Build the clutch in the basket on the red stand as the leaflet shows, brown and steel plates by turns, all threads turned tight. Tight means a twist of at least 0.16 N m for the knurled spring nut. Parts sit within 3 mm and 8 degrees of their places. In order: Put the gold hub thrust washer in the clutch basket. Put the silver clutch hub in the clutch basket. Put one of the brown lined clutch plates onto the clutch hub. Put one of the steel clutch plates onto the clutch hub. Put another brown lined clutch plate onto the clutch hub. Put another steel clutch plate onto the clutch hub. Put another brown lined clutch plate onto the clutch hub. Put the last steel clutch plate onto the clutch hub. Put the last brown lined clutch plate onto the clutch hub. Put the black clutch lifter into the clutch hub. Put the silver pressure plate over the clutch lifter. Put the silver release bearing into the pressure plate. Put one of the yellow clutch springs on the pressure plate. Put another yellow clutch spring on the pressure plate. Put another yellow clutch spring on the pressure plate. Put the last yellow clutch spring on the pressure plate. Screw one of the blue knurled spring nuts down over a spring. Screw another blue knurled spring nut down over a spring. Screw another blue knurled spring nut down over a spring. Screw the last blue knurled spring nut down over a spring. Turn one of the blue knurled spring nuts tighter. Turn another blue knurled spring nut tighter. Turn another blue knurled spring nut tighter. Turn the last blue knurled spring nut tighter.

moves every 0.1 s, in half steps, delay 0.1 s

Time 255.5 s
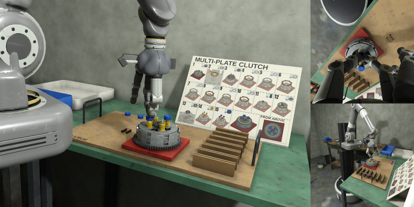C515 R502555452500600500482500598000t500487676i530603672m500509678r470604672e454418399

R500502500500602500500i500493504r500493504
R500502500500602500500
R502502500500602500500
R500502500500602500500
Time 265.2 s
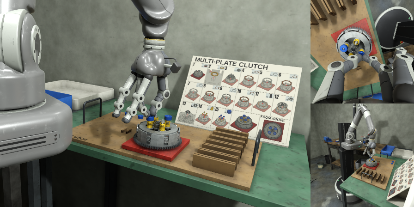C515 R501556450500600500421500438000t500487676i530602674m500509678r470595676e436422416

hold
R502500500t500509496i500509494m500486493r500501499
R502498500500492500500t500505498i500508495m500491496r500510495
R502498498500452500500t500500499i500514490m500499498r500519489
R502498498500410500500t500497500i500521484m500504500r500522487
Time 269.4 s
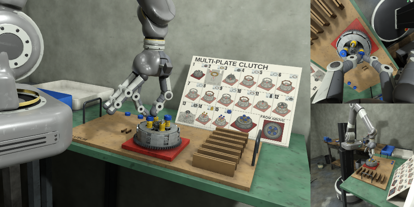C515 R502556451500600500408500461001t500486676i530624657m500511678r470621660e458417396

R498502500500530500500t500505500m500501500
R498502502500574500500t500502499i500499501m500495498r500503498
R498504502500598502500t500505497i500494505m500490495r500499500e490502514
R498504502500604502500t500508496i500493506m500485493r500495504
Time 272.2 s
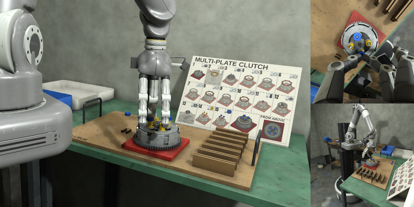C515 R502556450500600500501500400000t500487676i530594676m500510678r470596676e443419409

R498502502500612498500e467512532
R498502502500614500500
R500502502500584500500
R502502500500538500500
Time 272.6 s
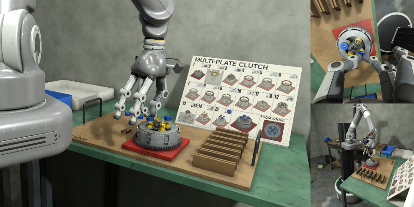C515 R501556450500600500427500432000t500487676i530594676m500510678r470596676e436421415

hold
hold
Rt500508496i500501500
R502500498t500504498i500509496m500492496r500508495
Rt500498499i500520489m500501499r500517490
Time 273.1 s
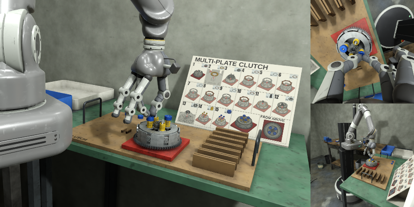C515 R501556450500600500421500438000t500487676i530595676m500510678r470596676e435422417

R502498500t500494500m500507500r500526483
R500486502500498500500t500493500i500516489m500508500r500521485
R499476508500492500500t500494501i500514489m500507501r500514489
R496474529500474500500i500511491m500503501r500506495
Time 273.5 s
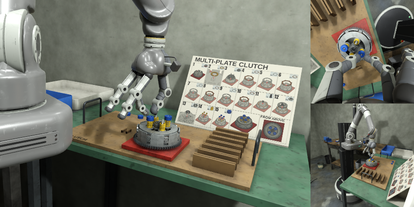C515 R502554451500600500422500437010t500482675i530615664m500516677r470621660e435422416

R492478554500452500500t500499500
R490488580500428500500
R490496601500410500500
R489500611500400500500
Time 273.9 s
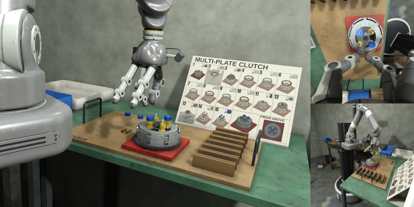C515 R500550464500600500456500410014t500481676i530624657m500517678r470625657e435422416

R488502613500396500500
R487504611500396500500
R487508611502398500500
R488526613502398502500
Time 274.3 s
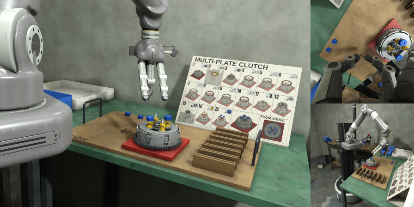C515 R497551489500600499533499406013t500481676i530624657m500517678r470625657e440428427

R487546611502398502500
R488566603502406500500
R490574589502420500500
R494560562502442500500
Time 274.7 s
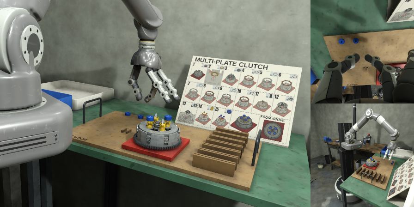C515 R494564515500600498591499459013t500481676i530624657m500517678r470625657e449444445

R498540537504464499500
R499518516504484499500
hold
hold
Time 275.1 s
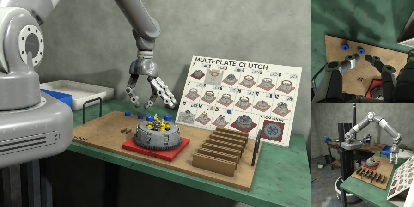C515 R493570520500600500597500475013t500481676i530624657m500517678r470625657e451448448

hold
hold
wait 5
R502498500
hold
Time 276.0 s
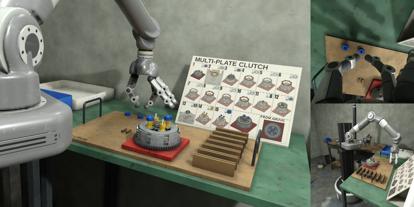C515 R494569520500600500597500474013t500481676i530624657m500517678r470625657e451448448

hold
hold
R500510498
R502520498
R502530498500500502500
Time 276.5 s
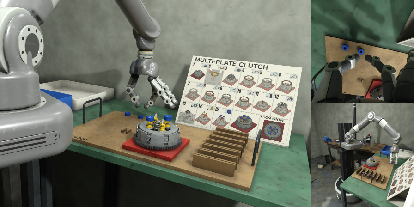C515 R494570520500600500597500474013t500481676i530624657m500517678r470625657e451448448

R500534498
R500528500
R498518500
hold
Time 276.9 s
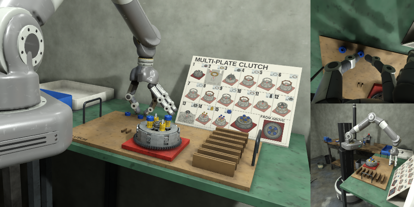C515 R494577520499600500597501474013t500481676i530624657m500517678r470625657e453452450

hold
hold
R500500500t500503500m500496500
Rt500504500m500494500
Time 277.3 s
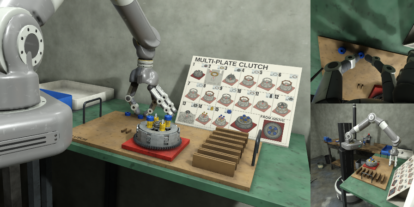C515 R494578520499600500597501474013t500481676i530624657m500517678r470625657e453452450

Rt500504500
Rt500504500m500494499
Rt500504500m500497499
Rt500505500m500500499
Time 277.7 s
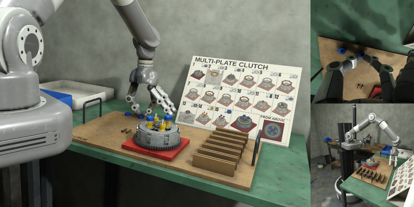C515 R494577520499600500597501474003t500485676i530624657m500511678r470625657e453452450

Rt500505500m500501500
Rt500505500
Rt500501499i500499501m500495499
Rt500504498i500494505m500489496r500496503
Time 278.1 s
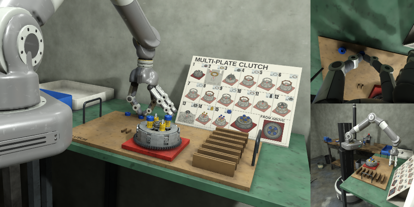C515 R494577520499600500597501474000t500489676i530624657m500512678r470625657e453452450

Rt500507496i500493506m500484493r500492507
Ri500492506r500492507
Ri500492506r500492506
R500500500i500492506r500492506
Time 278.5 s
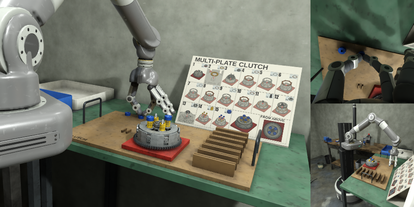C515 R494577520499600500597501474000t500488676i530616664m500511678r470617664e453452450

R500498500i500492505r500492506
R502488498500498500500i500492505r500492505
R501472496500494500500i500492505r500493504
R504446487500476500500i500492505r500497502
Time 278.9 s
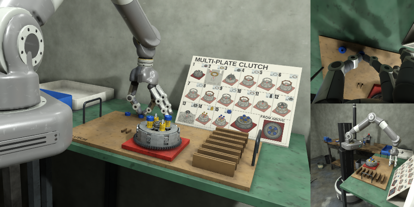C515 R494576520499600500597501476000t500488676i530607669m500511678r470608670e453451450

R504422475500456500500i500492505r500495503
R508404460500432500500i500492504r500495503
R510400450500412500500r500497502
R512418446498404500500r500498501
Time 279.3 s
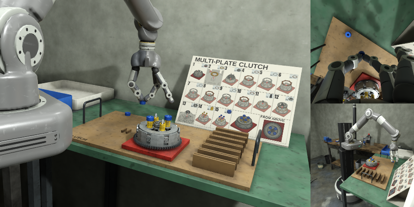C515 R495558513500600501599500516000t500488676i530598675m500511678r470602673e454441440

R512440446498402500500i500497501
R512466447498402500500r500500499
R512486446498404500500r500499500
R510498446498404500500r500498501
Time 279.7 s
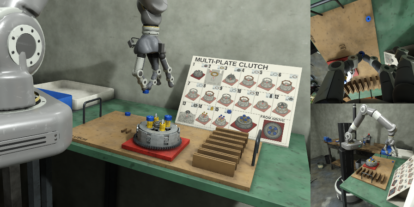C515 R498547501500600501561499579000t500488676i530595676m500511678r470601674e457430426

R512500446498402500500r500495502
R512500446498402500500
R512500446500402500500
R510498446500404500500r500498501
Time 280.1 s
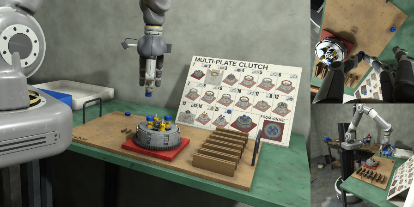C515 R501547488500600501482500598000t500488676i530594676m500511678r470596676e462425414

R510500448498406500500
R510500450498406500500
R510500450500406500500
R510500448500408500500
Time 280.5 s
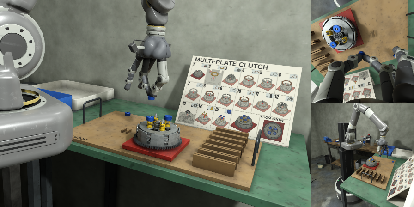C515 R503547478500600500427500568000t500488676i530594676m500511678r470595676e463422407

R510500448498410500500e495490470
R511500452498412500500
R511502454500414500500
R509506454500418500500
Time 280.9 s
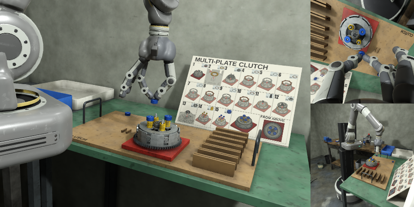C515 R505547465500600500400500498000t500488676i530594676m500511678r470595676e462419398

R507512465500438500500
R505520479500462500500
R502518489498480500500
hold
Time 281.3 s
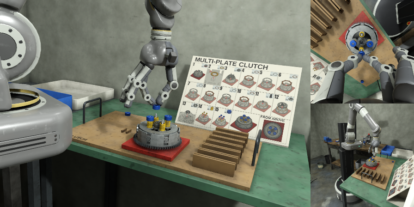C515 R506550460500600500406500466000t500488676i530594676m500511678r470595676e463419396

hold
hold
hold
R500500502500490500500
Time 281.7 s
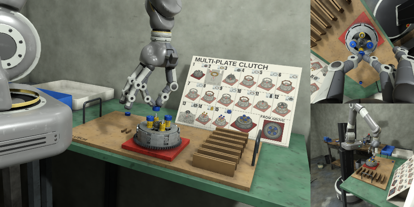C515 R506550460500600500406500465000t500488676i530594676m500511678r470595676e464419396

R501502504500480500500
R500512502500480500500
R502520500500488500500
R500522500
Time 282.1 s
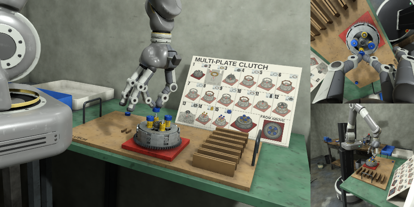C515 R506552460500600500411500454000t500488676i530594676m500511678r470595676e465420396

R500518500
R500510500
hold
hold
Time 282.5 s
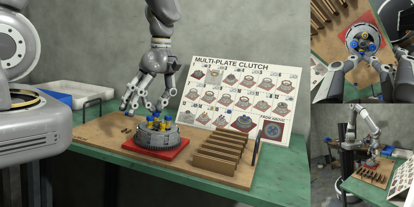C515 R506555460500600500412500453000t500488675i530594676m500511678r470595676e467421398

R500502502500542500500
R500502502500586500500
R498502502500602500500
R499502504500604500500
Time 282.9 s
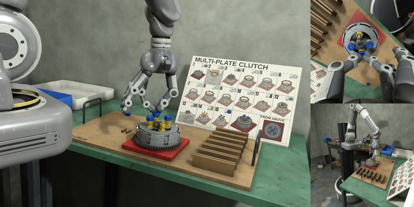C515 R506555461500600500400500502000t500488675i530594676m500511678r470595676e465421399

R501502504500604500500
R501502504500604500500
R501502504500604500500
R501502504502604500500
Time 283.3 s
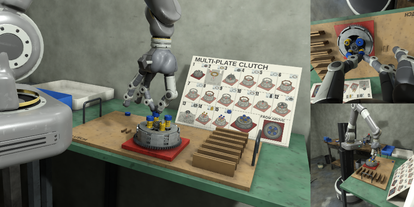C515 R507555461500600499424501565000t500488675i530594676m500511678r470595676e463421401

R501502504502602500500
R501502504502602502500
R503502504500604502500
R502502502500604500500
